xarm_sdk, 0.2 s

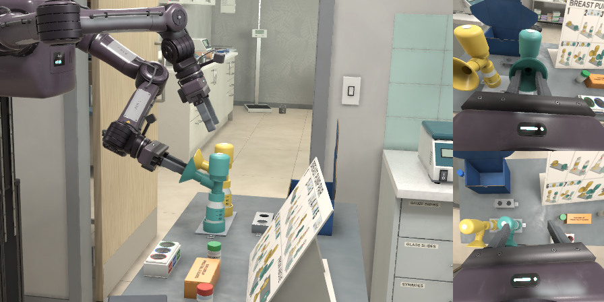R 613 -168 1183, 44 4 -90, 10 -99 0, 80. L 522 -84 1034, 92 1 -39, 2 -100 0, 30. Base. Camera 920 -1736 1471, -16 96 -22, 98 17 3
right.set_servo_cartesian([612.8, -168.1, 1182.7, -180.0, -26.0, 5.7])
right.set_gripper_position(621)
left.set_servo_cartesian([522.3, -84.1, 1033.6, 179.6, -67.1, 1.4])
left.set_gripper_position(231)
base.move(0.0, 0.0, 0.0)

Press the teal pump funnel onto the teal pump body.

right.set_servo_cartesian([612.5, -167.4, 1182.8, -180.0, -26.0, 5.7])
left.set_servo_cartesian([529.1, -82.6, 1037.1, 179.8, -65.2, 1.1])
left.set_gripper_position(235)
base.move(0.2, 0.0, 0.0)
